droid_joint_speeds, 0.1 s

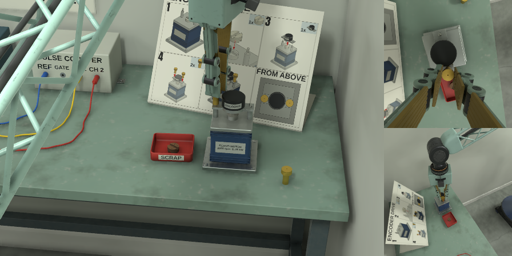R joints 11 67 48 0 65 -81, 1071 -210 198, 0 0 -100, -94 35 0, 22. Torso joints 250. Base. Camera -159 -307 909, 82 10 -56, 12 -99 0

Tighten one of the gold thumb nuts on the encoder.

[0.00, 0.00, 0.01, 0.00, -0.01, 1.41, 1.00, 0.000, 0.000, 0.000, 0.00]
